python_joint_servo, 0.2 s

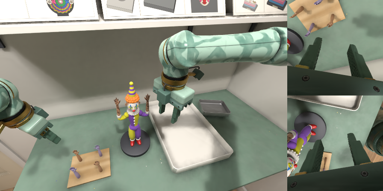R joints 125 54 -106 125 138 -104 -5, 400 -224 296, 2 -1 -100, -96 -27 -1, 44. L joints 88 41 -75 103 116 -106 49, 518 158 229, 13 -16 -98, 72 70 -2, 47. Torso joints 301. Base. Camera 161 -34 600, 73 -31 -61, -39 -92 0
right.servo_j([2.187, 0.947, -1.849, 2.178, 2.403, -1.821, -0.084])
right.gripper.move(0.044)
left.servo_j([1.538, 0.714, -1.316, 1.798, 2.016, -1.855, 0.848])
left.gripper.move(0.047)
torso.move(0.301)
base.move(0.000, 0.000, 0.000)

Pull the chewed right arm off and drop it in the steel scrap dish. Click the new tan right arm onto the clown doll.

right.servo_j([2.180, 0.880, -1.789, 2.199, 2.432, -1.870, -0.254])
left.servo_j([1.476, 0.737, -1.272, 1.795, 1.978, -1.808, 0.686])
left.gripper.move(0.045)
